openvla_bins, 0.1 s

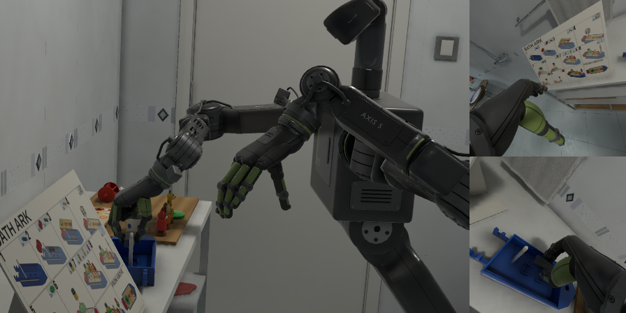R -230 175 1712, -9 97 21, -99 -7 -9, 14, tips 16 31 124, 23 60 125, 6 60 125, -10 42 56, -22 42 51. L 32 82 1298, -5 98 20, 90 -4 43, 96, tips 15 12 123, 21 -106 124, 4 -106 125, -13 -107 122, -28 -104 102. Base. Camera 613, 6 -98 -21

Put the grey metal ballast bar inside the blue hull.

128 129 128 128 128 128 0 128 128 128 128 128 128 128 128 128 128 128 128 128 128 128 128 128 128 128 128 128 255 128 128 128 128 128 128 128 128 128 128 128 128 128 128 128 128 128 128
